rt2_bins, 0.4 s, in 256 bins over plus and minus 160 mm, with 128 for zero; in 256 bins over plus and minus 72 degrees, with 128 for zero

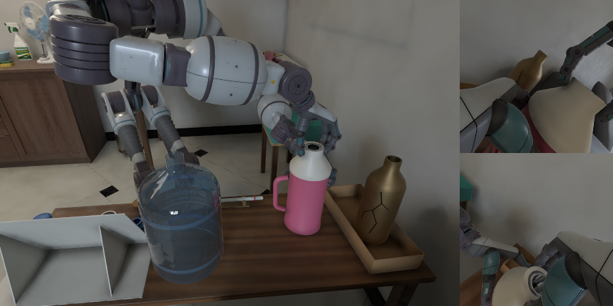R 754 230 301, 0 0 -100, 30 95 0, 55, tips 21 18 153, 30 94 155, 6 92 154. L 745 246 185, 55 -77 -33, -81 -58 0, 110, tips 22 10 153, 29 -121 155, 6 -121 155. Camera 1177 -389 696, -70 51 -50, 60 80 -2

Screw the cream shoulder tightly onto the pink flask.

0 128 129 129 129 128 83 170 128 128 128 128 128 128 128 128 128 128 128 128 128 128 128 50 128 128 128 128 128 128 128 128 128
